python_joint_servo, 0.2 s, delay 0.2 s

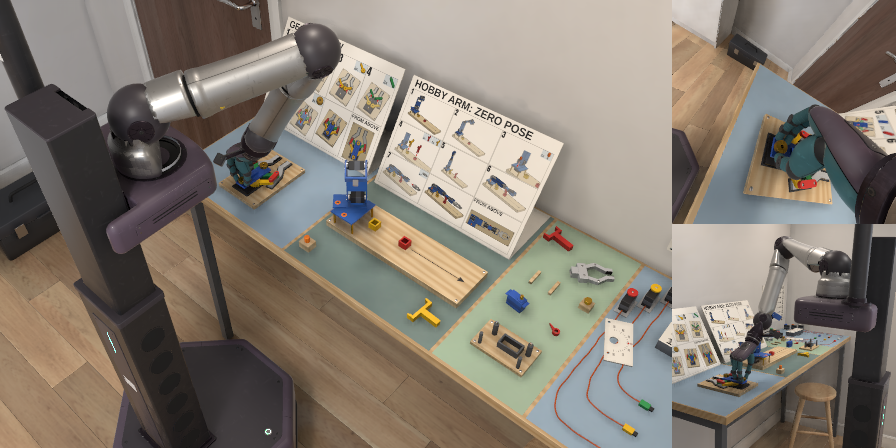R joints 33 78 30 118 -50 -9 -52, 353 116 49, 0 0 -100, 21 98 0, 18, tips 12 30 123, 24 62 125, 6 65 125, -9 41 58, -22 39 53. Torso joints 863. Base. Camera -446 -994 1248, 50 49 -72, 67 -74 -3
arm.servo_j([0.572, 1.358, 0.522, 2.064, -0.877, -0.165, -0.909])
arm.gripper.move(0.018)
arm.move_thumb(0.012, 0.030, 0.123)
arm.move_index(0.024, 0.062, 0.125)
arm.move_middle(0.006, 0.065, 0.125)
arm.move_ring(-0.009, 0.041, 0.058)
arm.move_little(-0.022, 0.039, 0.053)
torso.move(0.863)
base.move(0.000, 0.000, 0.000)

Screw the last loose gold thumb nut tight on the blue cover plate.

arm.servo_j([0.592, 1.343, 0.548, 2.075, -0.895, -0.126, -0.912])
arm.gripper.move(0.019)
arm.move_index(0.024, 0.062, 0.124)
arm.move_ring(-0.010, 0.041, 0.058)
arm.move_little(-0.021, 0.039, 0.053)
